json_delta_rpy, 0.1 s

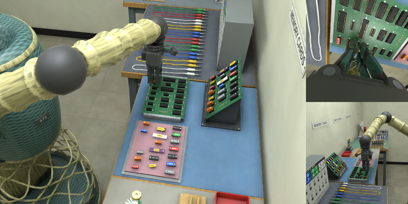R 439 382 74, 0 -1 -100, 39 -92 1, 10. Camera 989 -457 911, -40 60 -69, 83 55 0

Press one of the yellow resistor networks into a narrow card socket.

{"arm": {"position": {"x": -3.0, "y": 7.4, "z": -4.7}, "grip": 0.00}}
